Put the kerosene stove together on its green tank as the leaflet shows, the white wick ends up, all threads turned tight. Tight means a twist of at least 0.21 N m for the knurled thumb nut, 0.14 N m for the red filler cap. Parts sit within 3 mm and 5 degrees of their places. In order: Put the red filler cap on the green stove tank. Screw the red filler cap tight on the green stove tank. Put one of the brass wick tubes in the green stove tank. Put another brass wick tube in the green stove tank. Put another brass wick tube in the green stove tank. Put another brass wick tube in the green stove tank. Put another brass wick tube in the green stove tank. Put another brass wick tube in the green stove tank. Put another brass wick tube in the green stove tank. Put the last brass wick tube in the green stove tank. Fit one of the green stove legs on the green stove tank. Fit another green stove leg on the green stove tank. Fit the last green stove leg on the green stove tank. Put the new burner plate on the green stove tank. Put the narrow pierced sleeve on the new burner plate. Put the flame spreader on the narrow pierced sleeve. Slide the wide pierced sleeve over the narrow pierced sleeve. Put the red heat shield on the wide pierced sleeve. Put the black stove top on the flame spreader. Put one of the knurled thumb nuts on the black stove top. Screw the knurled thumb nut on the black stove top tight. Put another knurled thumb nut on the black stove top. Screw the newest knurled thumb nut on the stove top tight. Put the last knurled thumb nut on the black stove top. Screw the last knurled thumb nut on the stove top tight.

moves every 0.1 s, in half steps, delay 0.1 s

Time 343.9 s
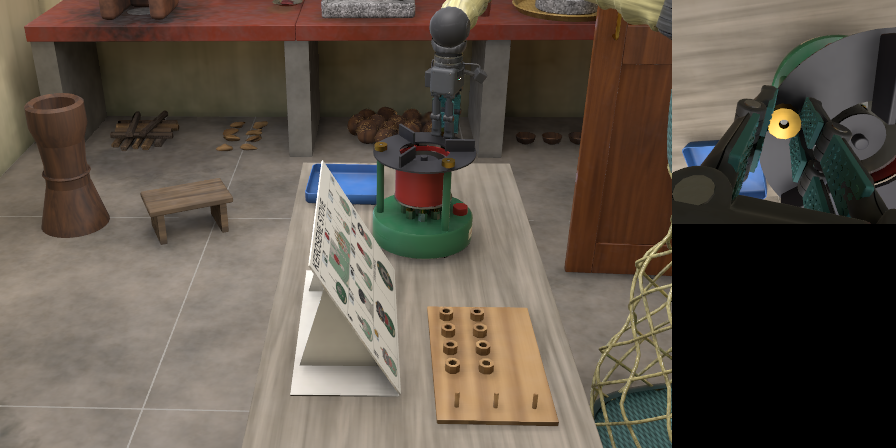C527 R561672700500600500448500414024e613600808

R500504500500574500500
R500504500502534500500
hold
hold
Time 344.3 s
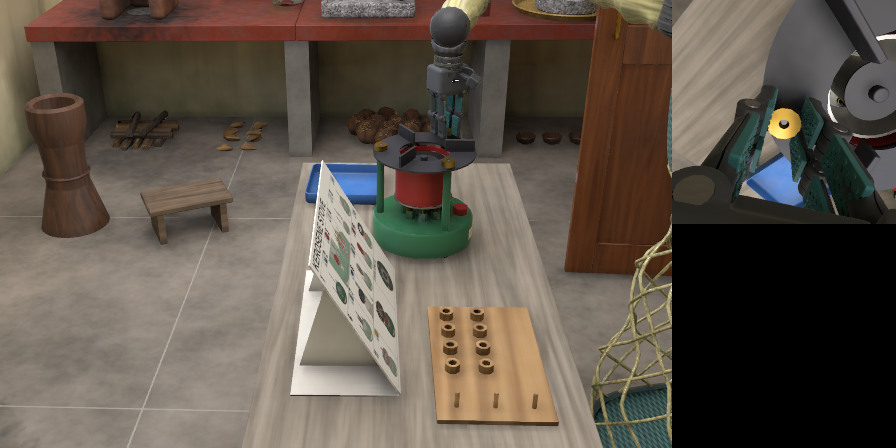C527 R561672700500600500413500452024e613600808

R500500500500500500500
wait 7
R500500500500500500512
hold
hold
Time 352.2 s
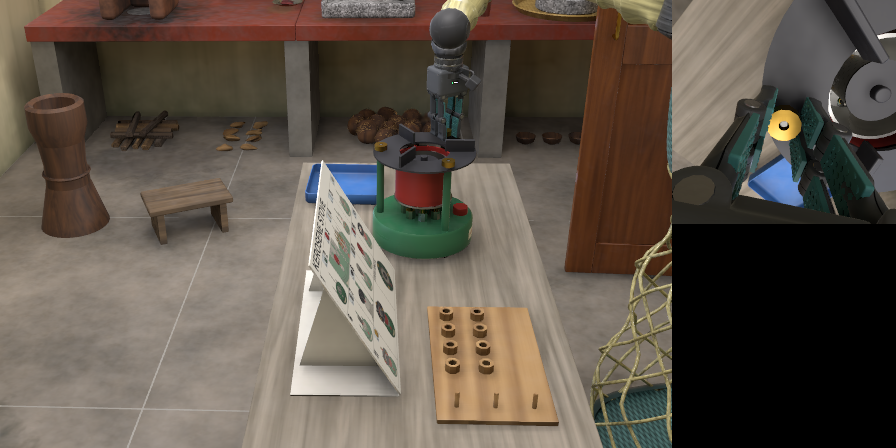C527 R561673700500600500412500452024e613600807

hold
hold
R500500498500500500500
hold
hold
hold
R500500498500500500500
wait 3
R500500498500500500512
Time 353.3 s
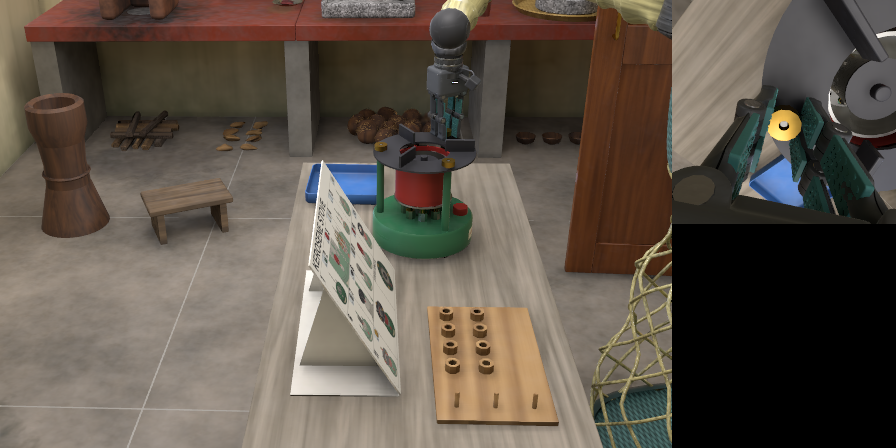C527 R561673700500600500412500453024e613600807

hold
hold
R502498500
R502498500500492500500
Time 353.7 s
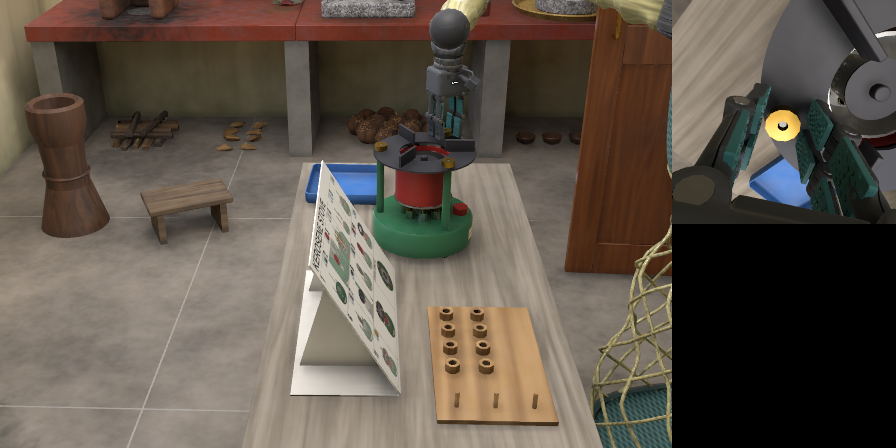C527 R561673700500600500412500453036e613600807

R500498498500460500500
R499500496500430500500
R499500496500412500500
R502500498500404500500e500506502
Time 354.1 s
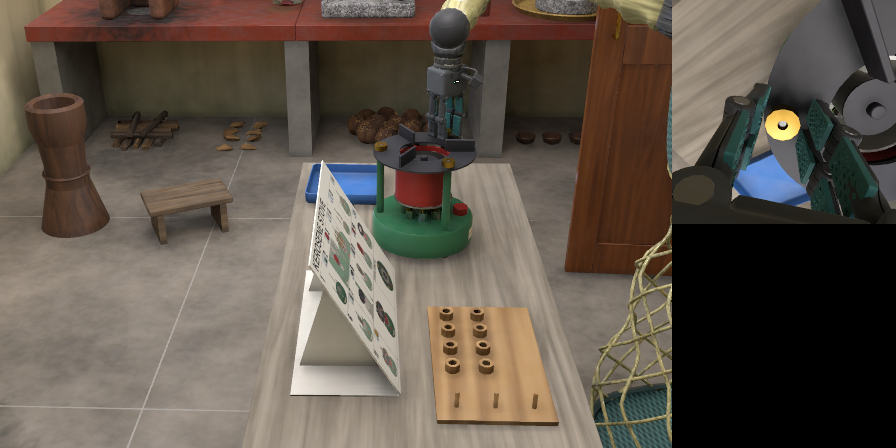C527 R561673700500600500428500430036e613599807

R502500500500400500500
R500500500500400500500
R500498498500398500500
R500498498500398500500
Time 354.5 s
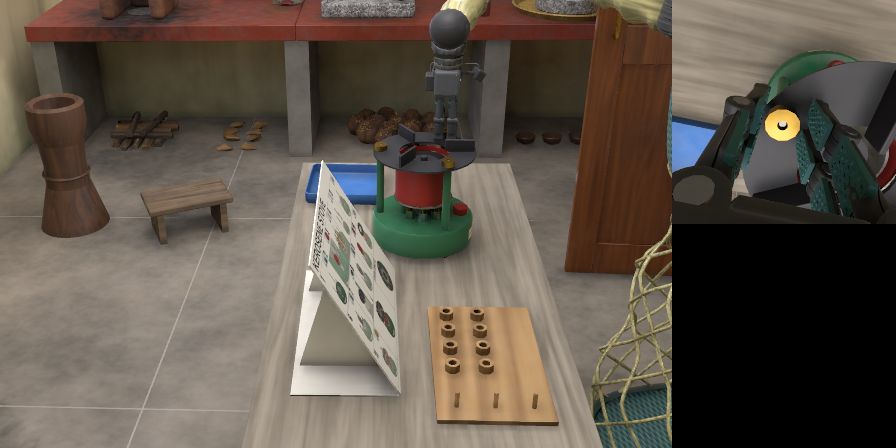C527 R561673700500600500496500400036e613599807

R502500500500398500500e502502502
R502500500500398500500
R500500500500396500500
R500498498500396500500e500502502
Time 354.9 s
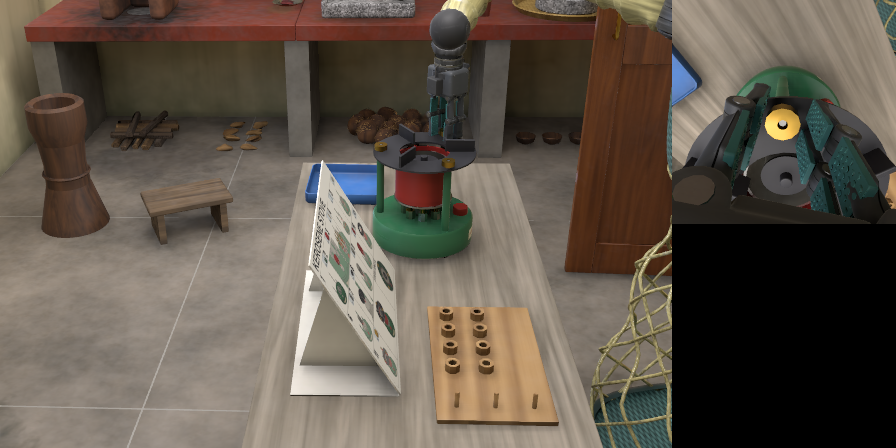C527 R561673700500600500567500426036e613599807

R502498498500398500500
R502500498500398500500
R500500498500400500500e500506502
R500500500500400500500
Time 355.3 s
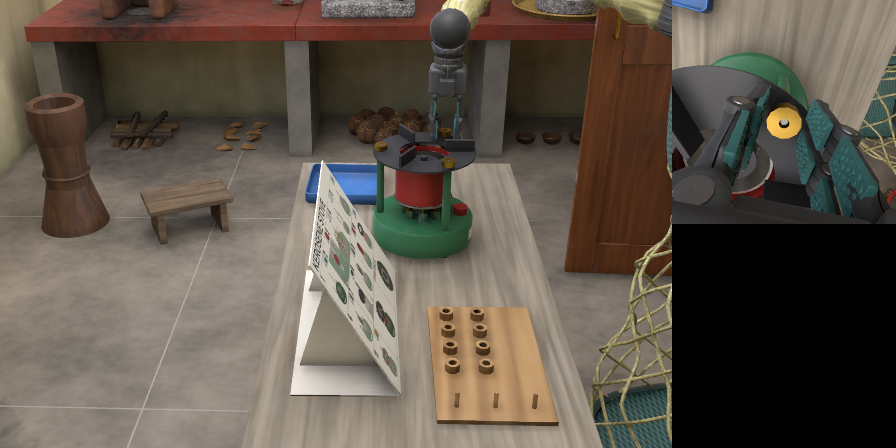C527 R561673700499600500600501505036e613600807

R500500500500398500500
R500498500500396500500
R500498498500398500500
R502500498500398500500e500504500
